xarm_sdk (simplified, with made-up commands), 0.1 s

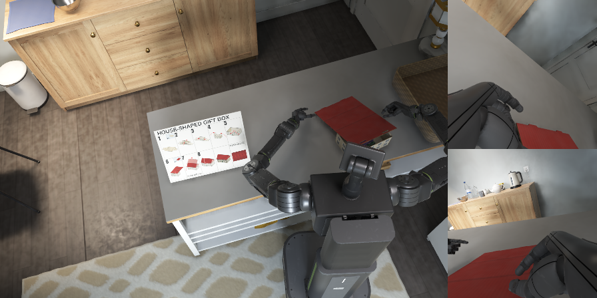R 573 -300 882, -12 82 -56, 99 14 0, 1, tips 12 29 105, 13 49 105, 5 37 62, -8 33 55, -18 33 50. L 659 41 829, 29 -94 -18, -84 -34 42, 42, tips 12 -2 105, 13 -76 106, 5 -36 62, -8 -33 56, -18 -33 50. Base. Camera -514 307 2518, 50 9 -86, -2 -99 -12
right.set_servo_cartesian([572.8, -300.3, 882.3, -179.9, -56.1, 98.3])
right.set_gripper_position(12)
right.move_thumb(12.4, 29.1, 104.6)
right.move_index(13.3, 49.1, 105.1)
right.move_middle(5.2, 36.7, 62.4)
right.move_ring(-8.0, 33.3, 55.3)
right.move_little(-17.8, 32.9, 49.8)
left.set_servo_cartesian([658.6, 41.3, 829.5, 113.4, -62.5, -3.9])
left.set_gripper_position(440)
left.move_thumb(12.4, -1.9, 104.7)
left.move_index(12.7, -76.0, 105.7)
left.move_middle(5.2, -36.3, 62.2)
left.move_ring(-8.4, -33.3, 56.0)
left.move_little(-18.3, -32.6, 50.1)
base.move(0.0, 0.0, 0.0)

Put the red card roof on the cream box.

right.set_servo_cartesian([570.2, -301.8, 874.6, -179.9, -56.1, 98.3])
right.move_thumb(12.5, 29.2, 104.6)
right.move_index(13.2, 49.4, 105.2)
right.move_middle(5.1, 36.7, 62.5)
right.move_ring(-8.1, 33.5, 55.1)
right.move_little(-17.7, 32.9, 49.9)
left.set_servo_cartesian([658.6, 40.9, 829.3, 113.7, -62.5, -4.2])
left.move_thumb(12.4, -2.0, 104.7)
left.move_index(12.7, -76.2, 105.7)
left.move_middle(5.2, -36.4, 62.2)
left.move_ring(-8.5, -33.5, 56.4)
left.move_little(-18.2, -32.8, 50.5)
base.move(0.0, -0.2, 0.0)
